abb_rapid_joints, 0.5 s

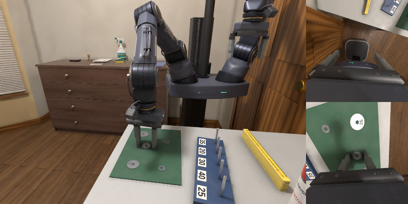R joints 20 54 4 66 -26 57 15, 579 -371 818, 0 1 -100, -31 -95 0, 44. L joints -49 22 -14 97 -12 73 40, 377 27 1072, 0 0 -100, 0 -100 0, 110. Torso joints 509. Camera 1047 -363 1149, -93 3 -37, 3 100 0
T_ROB_R: MoveAbsJ [19.6,54.0,3.6,66.1,-26.4,56.7,14.7], vmax, fine, tool0;
T_ROB_R: g_MoveTo 43.9;
T_ROB_L: MoveAbsJ [-48.8,22.3,-14.1,97.2,-11.5,73.2,39.7], vmax, fine, tool0;
T_ROB_L: g_MoveTo 110.0;
Set_torso [508.8];

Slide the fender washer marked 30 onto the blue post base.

T_ROB_R: MoveAbsJ [20.2,54.4,4.4,66.2,-27.5,56.4,15.3], vmax, fine, tool0;
T_ROB_R: g_MoveTo 3.9;
T_ROB_L: MoveAbsJ [-48.8,22.4,-14.1,97.2,-11.5,73.2,39.8], vmax, fine, tool0;
